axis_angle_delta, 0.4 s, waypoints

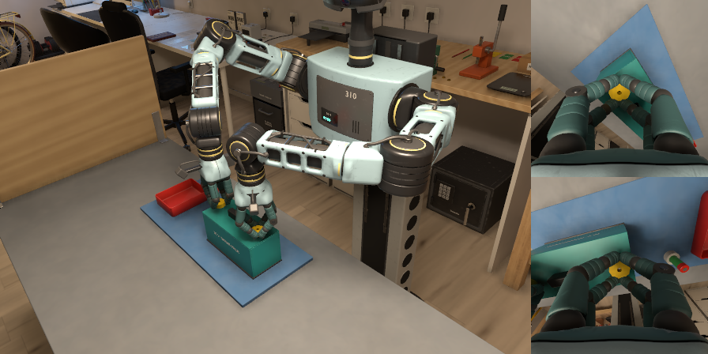R 489 -75 126, 0 0 -100, -21 -98 0, 0, tips 19 -6 129, 19 8 129, -19 6 129, -19 -7 130. L 486 80 127, 0 0 -100, 81 -59 0, 0, tips 19 7 129, 19 -7 130, -19 -7 129, -19 6 129. Base. Camera 916 725 753, -49 -68 -53, -78 62 -8

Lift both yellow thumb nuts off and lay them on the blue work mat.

right position: 0.0 0.0 0.0; rotation: 0.00 -0.01 1.00 52.0; thumb: -0.1 0.5 -0.1; index: 0.0 -0.8 -0.3; middle: 0.0 -0.9 -0.4; ring: 0.0 1.0 -0.4
left position: 0.0 -0.1 -0.1; rotation: 0.00 0.00 1.00 51.7; thumb: 0.0 -0.7 -0.2; index: 0.0 1.2 -0.6; middle: 0.0 1.2 -0.6; ring: 0.0 -1.1 -0.6
